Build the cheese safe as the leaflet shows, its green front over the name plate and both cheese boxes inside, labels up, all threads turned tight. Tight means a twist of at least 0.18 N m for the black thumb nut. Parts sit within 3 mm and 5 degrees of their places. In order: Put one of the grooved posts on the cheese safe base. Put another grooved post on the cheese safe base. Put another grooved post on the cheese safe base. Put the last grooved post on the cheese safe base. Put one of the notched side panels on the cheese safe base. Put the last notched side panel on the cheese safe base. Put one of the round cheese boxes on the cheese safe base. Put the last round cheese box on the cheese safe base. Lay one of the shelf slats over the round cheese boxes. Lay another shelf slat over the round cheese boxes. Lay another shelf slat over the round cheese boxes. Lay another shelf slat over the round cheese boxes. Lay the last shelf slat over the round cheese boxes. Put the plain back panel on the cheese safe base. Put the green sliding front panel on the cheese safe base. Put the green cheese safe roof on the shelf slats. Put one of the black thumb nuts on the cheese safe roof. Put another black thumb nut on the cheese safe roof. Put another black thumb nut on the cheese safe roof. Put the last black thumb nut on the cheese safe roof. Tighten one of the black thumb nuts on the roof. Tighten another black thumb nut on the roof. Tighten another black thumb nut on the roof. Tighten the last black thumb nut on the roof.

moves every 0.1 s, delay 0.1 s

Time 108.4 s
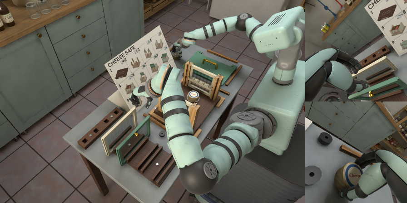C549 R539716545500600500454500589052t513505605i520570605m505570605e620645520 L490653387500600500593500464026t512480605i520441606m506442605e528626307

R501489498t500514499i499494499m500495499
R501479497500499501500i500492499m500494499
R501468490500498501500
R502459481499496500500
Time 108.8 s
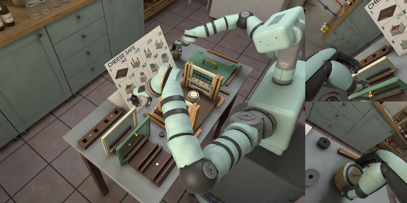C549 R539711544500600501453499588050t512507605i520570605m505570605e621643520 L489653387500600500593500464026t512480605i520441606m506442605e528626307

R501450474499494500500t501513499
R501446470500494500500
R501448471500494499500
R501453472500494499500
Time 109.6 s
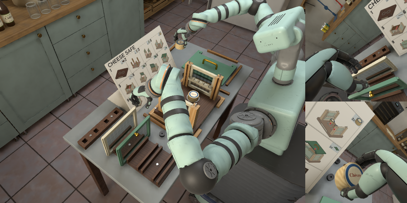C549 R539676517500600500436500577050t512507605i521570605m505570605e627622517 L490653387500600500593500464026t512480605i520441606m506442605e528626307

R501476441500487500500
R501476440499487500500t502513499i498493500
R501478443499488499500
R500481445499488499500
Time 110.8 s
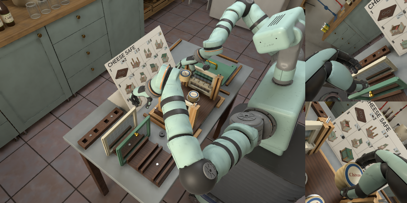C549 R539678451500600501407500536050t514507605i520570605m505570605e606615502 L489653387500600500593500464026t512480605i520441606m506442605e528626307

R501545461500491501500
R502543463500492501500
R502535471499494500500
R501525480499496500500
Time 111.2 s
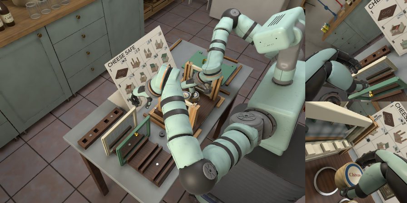C549 R539698434500600501403500525050t514507605i520570605m505570605e592626493 L489653387500600500593500464026t512480605i520441606m506442605e528626307

R501513490
R502503498500499501500t500512499
hold
hold
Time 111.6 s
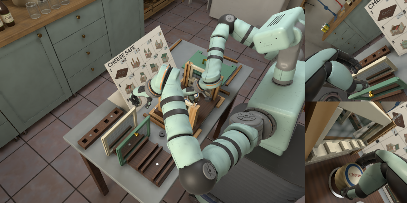C549 R539703431500600500402500522050t514507605i520570605m505570605e588630490 L489653387500600500593500464026t512480605i520441606m506442605e528626307

R501503501499500500500
R501508501499499499500
R501508501
R501506500
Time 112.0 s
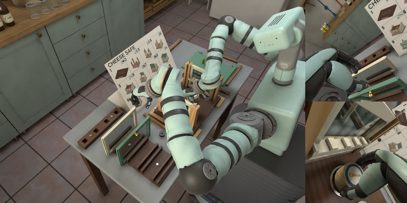C549 R539706431501600499402501521050t513507605i520570605m505570605e588632490 L489653387500600500593500464026t512480605i520441606m506442605e528626307

R501505500
R502504500
hold
Rt499513499i500492499
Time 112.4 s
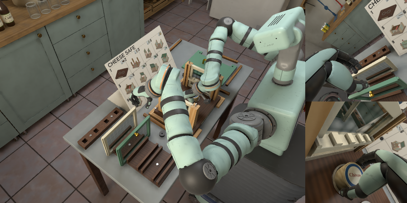C549 R539708431501600499402501521050t513507605i520570605m505570605e587634490 L489653387500600500593500464026t512480605i520441606m506442605e528626307

hold
hold
Rt500506500i499496500m500497500
Rt501500500i499500500m500499500
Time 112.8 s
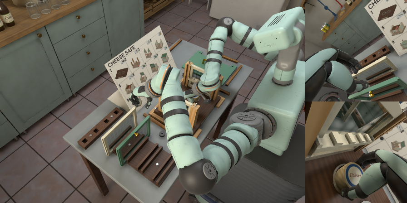C549 R539708431501600499402501521050t512507604i520570605m505570605e587634490 L489653387500600500593500464026t512480605i520441606m506442605e528626307

Rt501499500i499501500m500501500
Rt501499500i500502500m500502500
Rt500499500i500503500m500503500
Rt500498500i500503500m500503500
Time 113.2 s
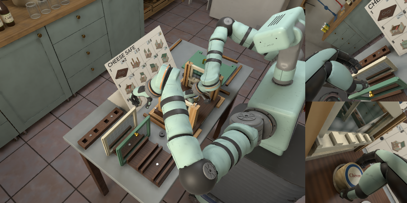C549 R539708431501600499402501521054t513505604i520572605m505571605e587634490 L490653387500600500593500464026t512480605i520441606m506442605e528626307

Rt500495500i500506500m500506500
Rt500496500
Rt500498500i500503500
hold
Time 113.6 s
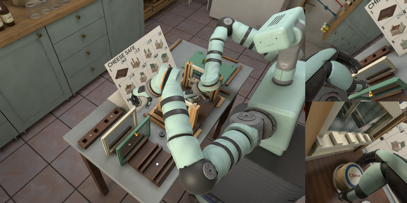C549 R539708431501600499402501521064t513501604i520577605m505577605e587634490 L489653387500600500593500464026t512480605i520441606m506442605e528626307

hold
R501498500
hold
R501498500
R501493500
R502484500
R503476504500502500500e507488506
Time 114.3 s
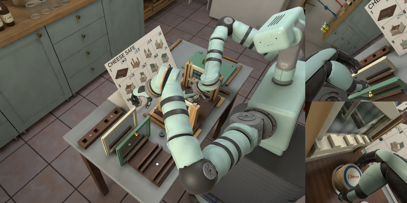C549 R539706431501600499402501521064t513501604i520577605m505578605e587633490 L489653387500600500593500464026t512480605i520441606m506442605e528626307

R504469510500504500500e511485509
R507465519500508500500
R510461530500513500500
R513458537500516500500
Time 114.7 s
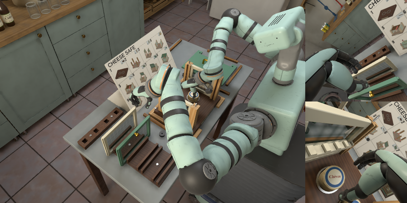C549 R541693437500600499405501530064t513501604i520577605m505578605e592626494 L489653387500600500593500464026t512480605i520441606m506442605e528626307

R515456540500517500500
R516456540500517500500
R516458539501517499500
R517464538501517499500
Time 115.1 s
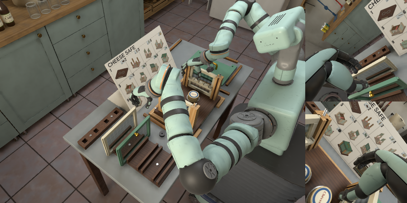C549 R546674454499600498415500553064t513501604i520577605m505578605e607614502 L490653387500600500593500464026t512480605i520441606m506442605e528626307

R518475538501518499500
R519489539501518500500
R520502540501518500500
R522512542500520499500
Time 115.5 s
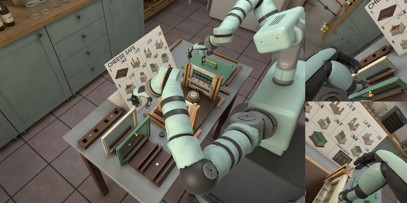C549 R554666471499600499432500573064t513501604i520577605m505578605e620608507 L490653387500600500593500464026t512480605i520441606m506442605e528626307

R525520545500522499500
R528525547501522500500
R530527546501523500500
R532527546501524499500
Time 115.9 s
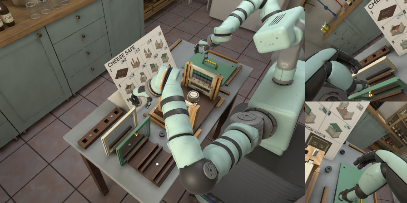C549 R564676491499600499459501591064t513501604i520577605m505578605e631611513 L489653387500600500593500464026t512480605i520441606m506442605e528626307

R533526545501523499500
R534527544501523500500
R536527543501523500500
R537527543501523499500
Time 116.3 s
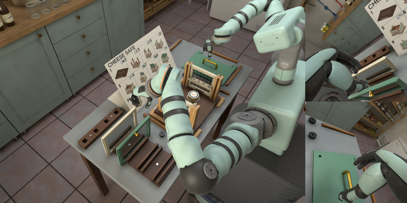C549 R578688510499600499492501600064t513501604i520577605m505578605e642618519 L490653387500600500593500464026t512480605i520441606m506442605e528626307

R538527542501524499500
R539527540501524500500
R541526540501523500500
R542526538500522499500
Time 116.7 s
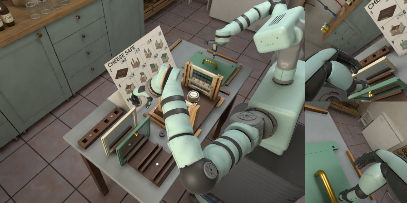C549 R594700529499600499527501596064t513501604i520577605m505578605e653625522 L490653387500600500593500464026t512480605i520441606m506442605e528626307

R541525536500522499500
R536522531501519499500
R529517523501515500500
R519510514501510500500
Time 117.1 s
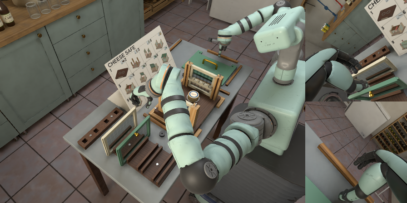C549 R610710543500600499555501584064t513501604i520577605m505578605e662630522 L490653387500600500593500464026t512480605i520441606m506442605e528626307

R509503506
hold
hold
hold
hold
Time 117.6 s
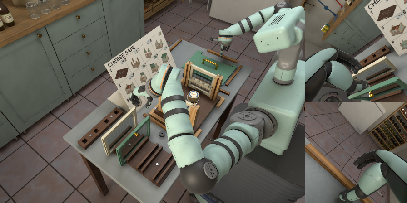C549 R614713546500600500560501580064t513501604i520577605m505578605e664632522 L490653387500600500593500464026t512480605i520441606m506442605e528626307

R500499499t500503500i500497500m500497500
R500501499t500509500i500491500m500492500
R500502499t500512500i500487500m500488500
R500502499t500512500i500488500m500488500
R500504500t500511500i500489500m500488500
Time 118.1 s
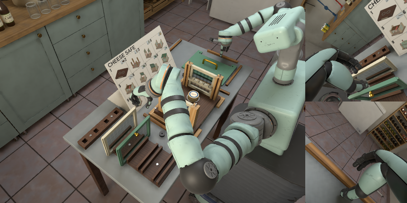C549 R613713546500600500560500580049t513508605i520569605m505571605e664632523 L490653387500600500593500464026t512480605i520441606m506442605e528626307

R501507500t500508500i500495500m500495500
R501509499t500503500i500496500m500496500
R501508499t500503500
R501504499i500498500m500497500
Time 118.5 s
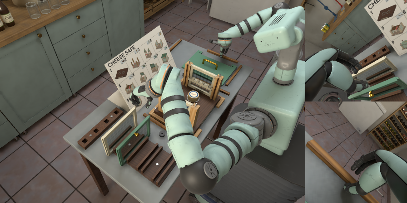C549 R613717546500600500560500580030t513518605i520560605m505561605e662633523 L490653387500600500593500464026t512480605i520441606m506442605e528626307

Rm500499500
hold
hold
R500499500501500500500t500503500i500498500m500497500
R500500500t500505500i500495500m500495500
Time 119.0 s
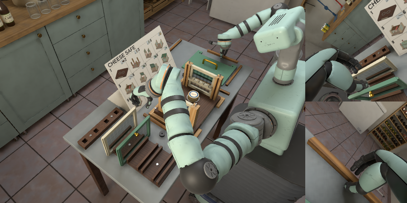C549 R613718546500600500560500580026t513520605i520558605m505559605e662634523 L490653387500600500593500464026t512480605i520441606m506442605e528626307

Rt500505500
R501500499t500505500i500495500m500495500
Rt500505500i500495500m500495500
Rt500505500i500495500m500495500
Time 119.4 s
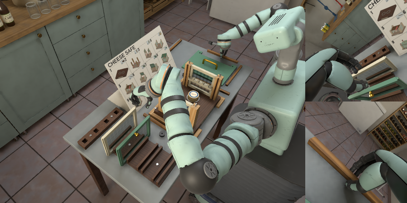C549 R613719546500600500560500580016t513525605i520553605m505554605e662634524 L490653387500600500593500464026t512480605i520441606m506442605e528626307

Rt500503500i500495500m500495500
Rt500504498i500498499m500499499
Rt501510497i499497499m500497498
Rt501515495i499495498m500495497
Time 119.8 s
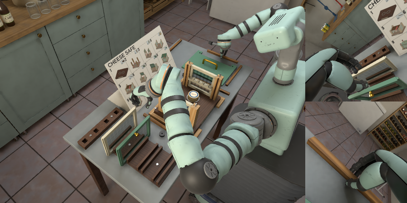C549 R613719546500600500560500580011t513526605i520550606m505550606e662634524 L490653387500600500593500464026t512480605i520441606m506442605e528626307

Rm500494497
R501497500t501514495i499492497m500493497
R500489499
R498480497500499500500
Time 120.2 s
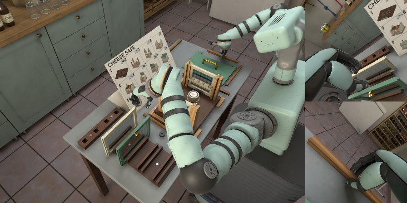C549 R613719546500600500560500580009t513529604i520550606m505551605e662634524 L490653387500600500593500464026t512480605i520441606m506442605e528626307

R491474490500495500500
R483471481500492500500
R475469472500488499500
R468467465500484499500
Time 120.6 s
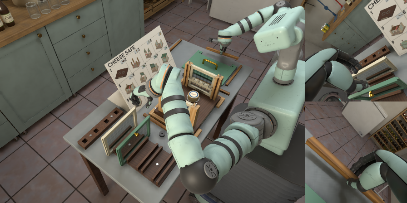C549 R609709542500600501554500584009t513528604i520550605m506550605e663630522 L490653387500600500593500464026t512480605i520441606m506442605e528626307

R466466461500483500500
R467465459499482500500
R469465457499482500500
R470464457500482500500
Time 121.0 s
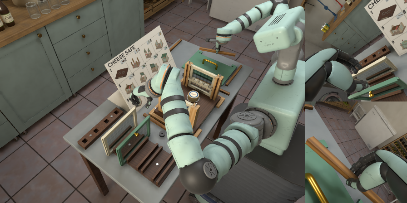C549 R595694525500600501531499595009t513528604i520550605m506550605e654624521 L490653387500600500593500464026t512480605i520441606m506442605e528626307

R471464457499482500500
R472465456499482500500
R474465455499482500500
R476465455499482500500t502514496
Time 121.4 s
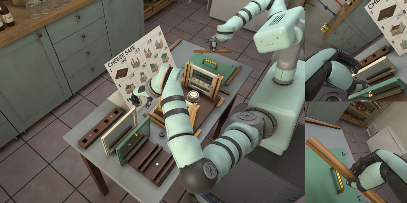C549 R582679506500600501504499600009t513528604i520550605m506550605e643615518 L490653387500600500593500464026t512480605i520441606m506442605e528626307

R479469457499483500500
R481475459499484500500
R482486459499484500500
R481495455499483500500
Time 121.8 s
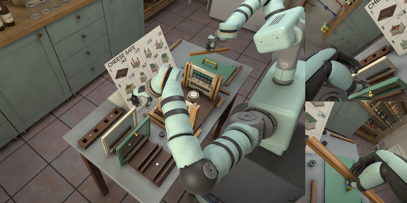C549 R572666487500600501479499598009t513528605i520550605m506550605e633607511 L490653387500600500593500464026t512480605i520441606m506442605e528626307

R481500449499481500500
R481502443499479500500
R483502439499478500500
R485502439499478501500
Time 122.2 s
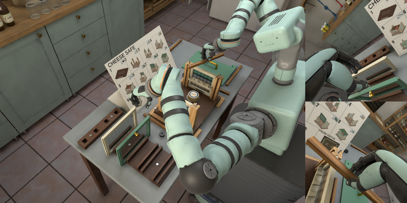C549 R564666466501600502452499588009t513528605i520550605m506550605e617604503 L489653387500600500593500464026t512480605i520441606m506442605e528626307

R487502441498479501500
R490503445498481500500
R493506455499485500500
R496509468499489500500t503514495
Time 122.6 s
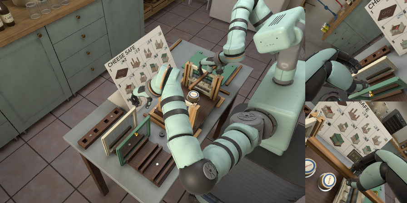C549 R558667440501600502428499569009t513528605i520550605m506550605e602603489 L489653387500600500593500464026t512480605i520441606m506442605e528626307

R499506483498494500500
hold
R501499500499499501500
R501499500
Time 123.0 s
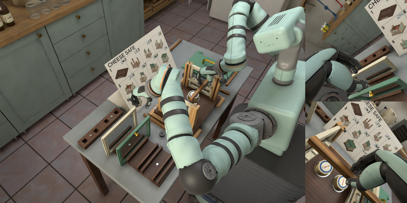C549 R557670431501600501421500561009t514528605i520550605m506550605e597605484 L489653387500600500593500464026t512480605i520441606m506442605e528626307

hold
R502500500
R503503501502500499500
R503507502503500498500
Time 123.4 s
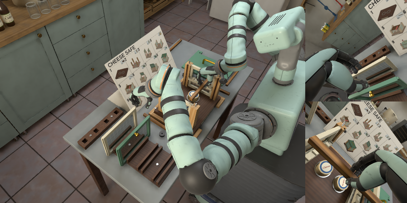C549 R557671431500600501420500561009t514528605i520550605m506550605e597605484 L490653387500600500593500464026t512480605i520441606m506442605e528626307

R501507500502500498500
R500505498
R500506498
R501509500499500501500
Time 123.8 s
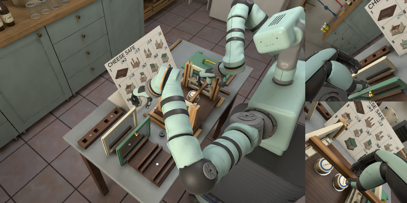C549 R557674431503600504420500561009t514528605i520550605m506550605e596606482 L489653387500600500593500464026t512480605i520441606m506442605e528626307

R503516501498500503500
R503524502497500503500e491520507
R502530501e488523506
R502530501499500501500
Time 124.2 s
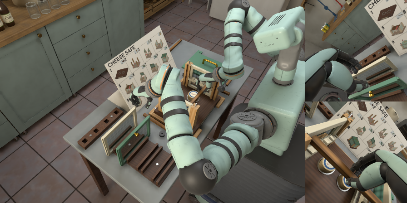C549 R557682431500600501420500561009t514528605i520550605m506550605e593611484 L490653387500600500593500464026t512480605i520441606m506442605e528626307

R502518500
hold
hold
hold
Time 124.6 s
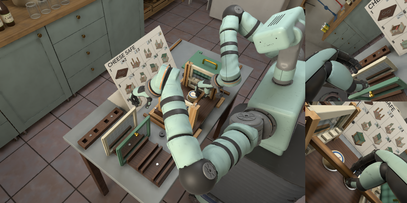C549 R557690431499600500420499561009t514528605i520550605m506550605e589617483 L489653387500600500593500464026t512480605i520441606m506442605e528626307

R501500501500499501500
R501502501501498501500
R501503501
R501504500
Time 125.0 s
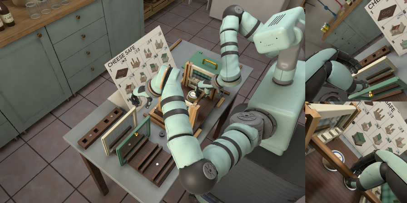C549 R557691431499600501420499559009t514528605i520550605m506550605e589617483 L489653387500600500593500464026t512480605i520441606m506442605e528626307

R502504500
R502503500
R501501500
hold
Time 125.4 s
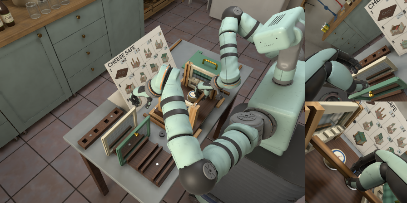C549 R557693431499600501419498559009t514528605i520550605m506550605e588618483 L489653387500600500593500464026t512480605i520441606m506442605e528626307

hold
Rt500511497i499495498m499495498
Rt500504499i500498499m500498499
Rt500499500i500501500m500501500
Rt500499500i500501500
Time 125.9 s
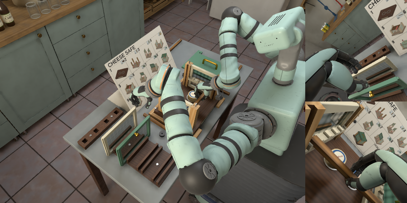C549 R557693431499600501419498559010t514528605i520550605m505550605e588618483 L490653387500600500593500464026t512480605i520441606m506442605e528626307

Rt500498500i500502500m500502500
Rt500498500i500502500m500503500
Rt500497500i500503500m500503500
hold
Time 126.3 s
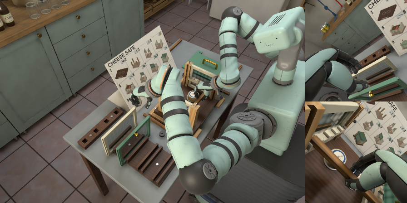C549 R557693431499600501419498559015t514525605i521553605m506553605e588618483 L489653387500600500593500464026t512480605i520441606m506442605e528626307

Rt500499500
Rt499500500
hold
R501498501
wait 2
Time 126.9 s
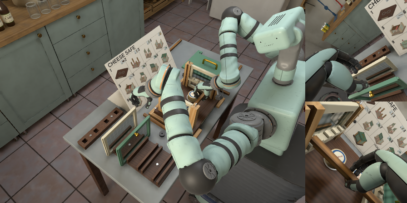C549 R557693431499600501419498559019t513524605i521555605m506555605e588618483 L489653387500600500593500464026t512480605i520441606m506442605e528626307

R501496500
R501488500
R501480502
R501474508500501500500
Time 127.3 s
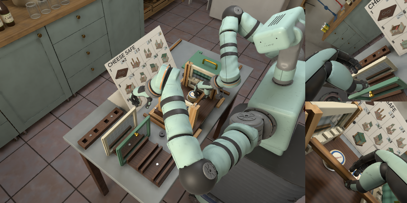C549 R557691431499600501419498559019t513524605i521555605m506555605e589617483 L489653387500600500593500464026t512480605i520441606m506442605e528626307

R501470517500503500500
R501472531500505500500
R501475544500507500500e532494533
R503475552500508500500
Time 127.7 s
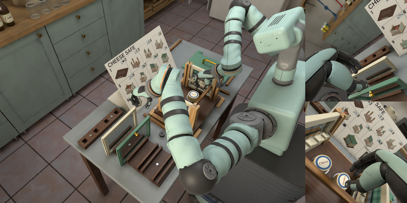C549 R556680439499600501422498562019t513524605i521555605m506555605e598610490 L490653387500600500593500464026t512480605i520441606m506442605e528626307

R506473555500509500500
R509472555500509500500
R512472554500509500500
R516472553501509499500
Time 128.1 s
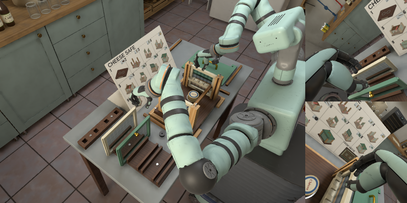C549 R558668463499600500431499572019t513524605i521555605m506555605e618607505 L489653387500600500593500464026t512480605i520441606m506442605e528626307

R519473552501509499500
R522473551501509500500
R525472550500509500500
R529472548500510500500
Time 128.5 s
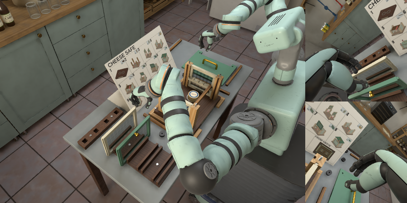C549 R565657486499600500441500580019t513524605i521555605m506555605e640607512 L490653387500600500593500464026t512480605i520441606m506442605e528626307

R533473546501510499500
R535473544501509499500
R535474540501508499500
R530479532501507499500
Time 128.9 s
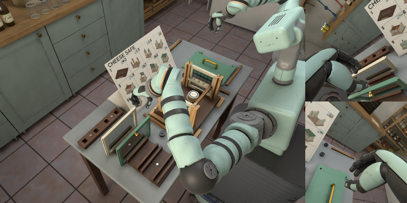C549 R579645507499600499452500588019t513524605i521555605m506555605e660609514 L490653387500600500593500464026t512480605i520441606m506442605e528626307

R523484523500505500500
R512491512500503500500
R504496503
hold
